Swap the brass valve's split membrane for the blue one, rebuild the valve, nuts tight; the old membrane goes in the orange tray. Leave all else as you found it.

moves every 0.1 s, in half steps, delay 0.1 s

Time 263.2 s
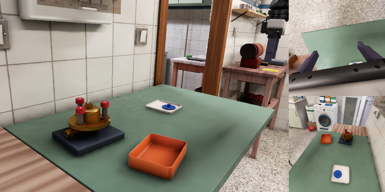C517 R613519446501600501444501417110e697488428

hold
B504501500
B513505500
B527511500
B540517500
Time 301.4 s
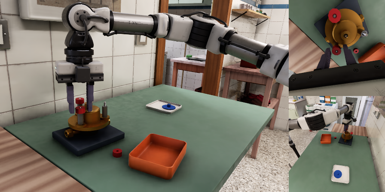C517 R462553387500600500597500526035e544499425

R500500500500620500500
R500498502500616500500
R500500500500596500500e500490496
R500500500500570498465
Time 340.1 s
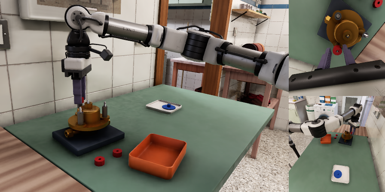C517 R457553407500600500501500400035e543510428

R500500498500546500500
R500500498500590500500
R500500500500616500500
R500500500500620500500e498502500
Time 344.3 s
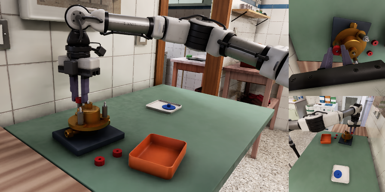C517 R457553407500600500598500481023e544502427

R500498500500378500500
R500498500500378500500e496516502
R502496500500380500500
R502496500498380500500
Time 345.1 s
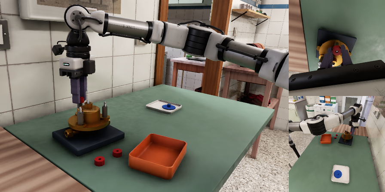C517 R457553406500600500509500600023e544507427

R502496500500380500500
R502494502500380500500
R502494502500378500500
R502494502500378500500
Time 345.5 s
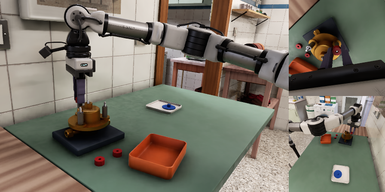C517 R457553406500600500432500574023e543508427

R502494502500380500500
R502494502500380500500
R502494502500380500500
R500492502500380500500
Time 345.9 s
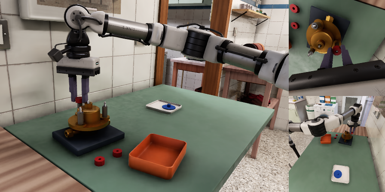C517 R457553406500600500400500499023e543509427

R500492502498380502500
R500492502498380502500
R500492502500380502500
R500492502500384502500
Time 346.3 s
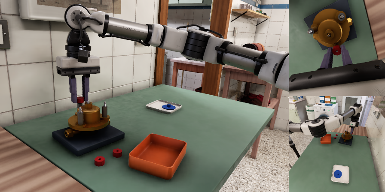C517 R457552406500600500434500425023e543510428

R500492502500408502500
R498492502500436502500
R500498500500466500500
hold
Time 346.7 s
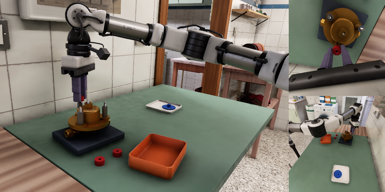C517 R457551407500600500486500401023e543509428

hold
hold
R500476500500504500500
R502458506500508500500
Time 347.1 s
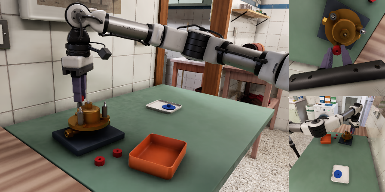C517 R457551407500600500488500401023e543509427

R514468529500512500500
R529502556500516500500
R536536574500518500500
R538556574500516500500e547536547
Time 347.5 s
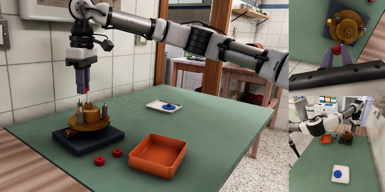C517 R461548414500600500479500402023e549508432

R536568570500516500500e544544543
R534570566500516500500
R532574564500516500500
R531576558500516500500
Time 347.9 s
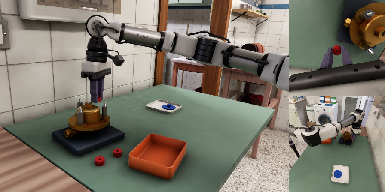C517 R468561428500600500468500405023e557517440

R525574548500516498500
R518568533500516500500
R509552517500510500500
R504536506
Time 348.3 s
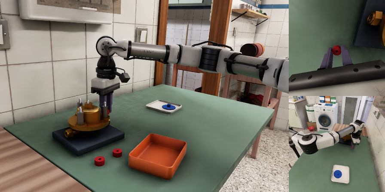C517 R472576437500600500457500410023e562523443

R500516502
R500506500
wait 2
R500504500500500500513
hold
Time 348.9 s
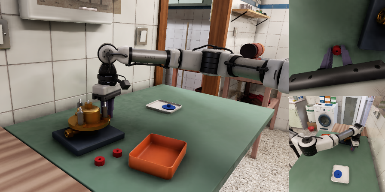C517 R472578437500600500457500410023e562524443

hold
hold
hold
hold
R500488502500502500500
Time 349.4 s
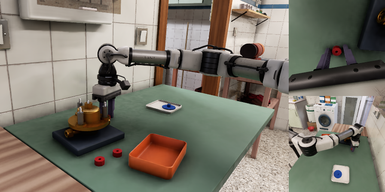C517 R472579437500600500457500410036e562524443

R500464502500506500500
R494436492500510500492
R486420473500514500500
R477418455500516500500
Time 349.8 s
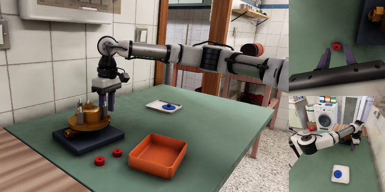C517 R471568435500600500451500413036e561519442

R471424442500516500500
R468430436500516500500
R464434432500516500500
R462440428500516500500
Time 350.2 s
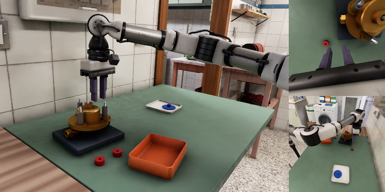C517 R465553423500600500442500419028e553511436

R460444424500516500500
R464460430500516500500
R471484440500516500500
R482502463500512500500
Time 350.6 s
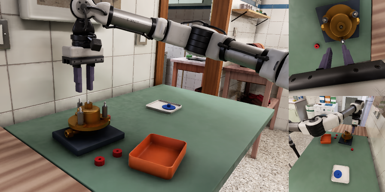C517 R458545409500600500433500426028e544506428

R491506483
hold
R500500500
hold
R500504500
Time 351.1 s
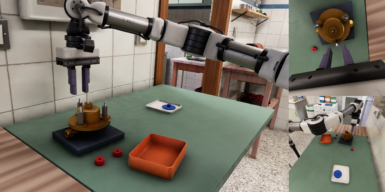C517 R457546406500600500431500427028e543506426

R500528500
R500554502
R500562500
R500550500500500500472
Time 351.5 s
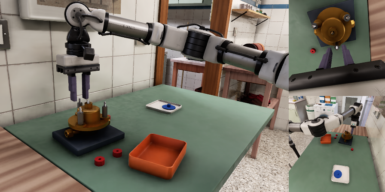C517 R457554407500600500431500427028e543510428

R500530500
R500514500
hold
hold
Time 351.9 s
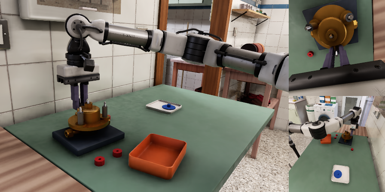C517 R457558407500600500431500427014e543512428

R500502500
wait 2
R500480500498504500500
R500456500498510500500
R498430500500516500500
R504422498502518500500
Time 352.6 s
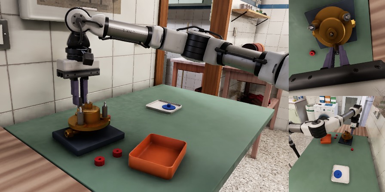C517 R457551407500600500427500432014e543509427

R531434486500518500500
R564460474500520500500e544466533
R586492465498520500500e561476548
R592516461498520498500
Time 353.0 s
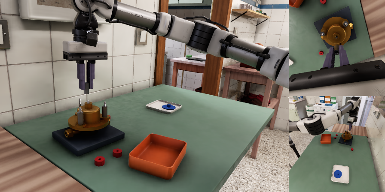C517 R467542402499600501418500442014e550502432

R590536461498520498500
R586548461498520498500
R582558465498520498500
R576568466498520498500
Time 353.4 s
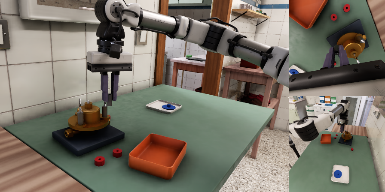C517 R484550395500600500411500454014e561504440

R564578472498520498500
R551586477500520500500
R535586486500518500500
R521578491500518500500
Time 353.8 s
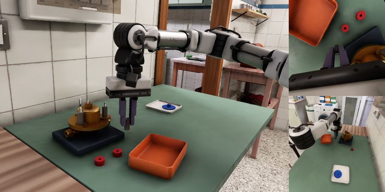C517 R495567390500600500406500467014e567510445

R508558496
R502538498
R500516500500500500500
hold
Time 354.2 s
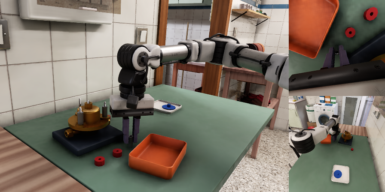C517 R496575390500600500404500471014e567514445

R500502500
hold
hold
R500502500500500500514
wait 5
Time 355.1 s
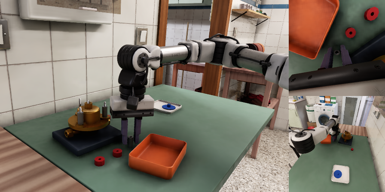C517 R496576390500600500404500472028e567514445

R500484500500504500500
R500460500500512500500
R484432501500520500500
R458414500500528500500
